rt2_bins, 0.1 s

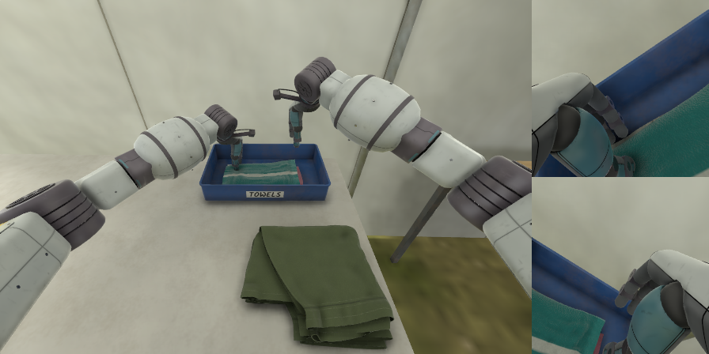R 932 -107 176, -4 0 -100, 100 0 -4, 53, tips 21 22 153, 30 95 155, 6 95 155. L 966 122 39, -6 0 -100, -100 0 6, 28, tips 22 -34 153, 30 -82 155, 6 -82 154. Base. Head 0 39. Camera 235 0 555, 78 0 -63, 0 -100 0

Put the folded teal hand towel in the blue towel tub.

0 128 128 128 128 128 128 141 128 128 128 128 128 128 128 128 128 128 128 128 128 130 128 218 129 126 127 128 129 127 128 128 127 128 128 128 128 128
